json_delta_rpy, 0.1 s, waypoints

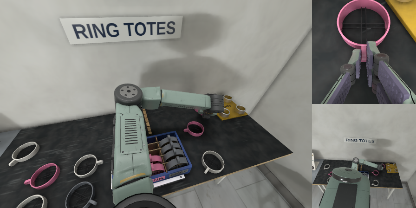R 692 -422 29, 54 -29 -79, -46 -89 0, 8. Base. Head -13 40. Camera 239 -19 548, 75 -17 -64, -22 -97 0

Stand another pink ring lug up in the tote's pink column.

{"arm": {"position": {"x": 0.2, "y": 1.0, "z": 18.3}, "rotation": {"roll": 0.2, "pitch": 0.3, "yaw": -0.9}, "grip": 0.00}, "base": {"forward": 0.4, "left": 0.5, "turn_left": 0.0}}
